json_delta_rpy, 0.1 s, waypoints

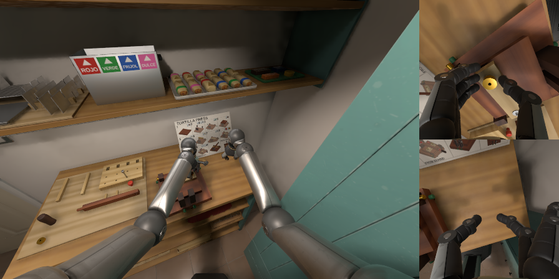R 701 -132 173, 30 -4 -95, 14 -99 8, 27, tips 0 -23 145, 23 101 130, 0 22 147, -23 101 131. L 636 101 109, 2 0 -100, -96 28 -2, 33, tips 0 26 145, 23 -25 146, 0 -25 147, -23 -25 147. Base. Head 0 41. Camera 141 0 811, 75 0 -66, 0 -100 0

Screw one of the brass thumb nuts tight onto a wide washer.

{"right": {"position": {"x": 0.0, "y": -0.5, "z": -0.1}, "rotation": {"roll": -0.2, "pitch": -0.1, "yaw": 0.0}, "thumb": {"thumb_x": 0.0, "thumb_y": -0.2, "thumb_z": -0.1}, "index": {"index_x": 0.0, "index_y": 1.8, "index_z": -1.8}, "middle": {"middle_x": 0.0, "middle_y": 0.1, "middle_z": -0.1}, "ring": {"ring_x": 0.0, "ring_y": 1.5, "ring_z": -1.7}}, "left": {"position": {"x": 5.8, "y": 0.9, "z": 0.0}, "rotation": {"roll": -0.7, "pitch": 0.0, "yaw": 39.1}, "grip": 0.26, "thumb": {"thumb_x": 0.0, "thumb_y": -0.1, "thumb_z": 0.1}, "index": {"index_x": 0.0, "index_y": 0.1, "index_z": 0.0}, "middle": {"middle_x": 0.0, "middle_y": -0.6, "middle_z": 0.0}, "ring": {"ring_x": 0.0, "ring_y": 0.1, "ring_z": 0.1}}, "base": {"forward": 0.3, "left": -0.3, "turn_left": 0.0}, "head": {"pan": -0.3, "tilt": 0.1}}
